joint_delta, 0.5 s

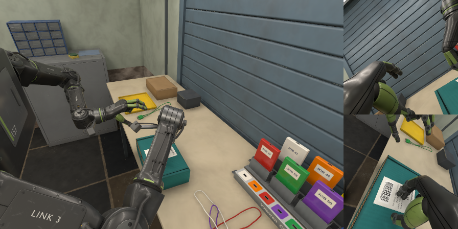R joints 52 23 -51 91 67 -83 -26, 481 -48 95, -4 -14 -99, 23 96 -14, 39, tips 15 21 125, 23 75 126, 6 75 126, -10 40 66, -21 39 59. L joints 46 52 -96 131 -52 -82 100, 447 144 152, 82 -5 -57, -57 5 -82, 83, tips 15 3 125, 24 -95 125, 7 -95 125, -10 -40 66, -22 -39 59. Torso joints 457. Base. Camera 298 -510 592, 36 76 -55, 91 -42 2

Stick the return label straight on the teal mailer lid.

R464638599652537493608544t500477500i500521499m500521499r500500499l500500500 L499501499502498499500499t500500500i500500500m500500500r500500499l500500500 B500500500
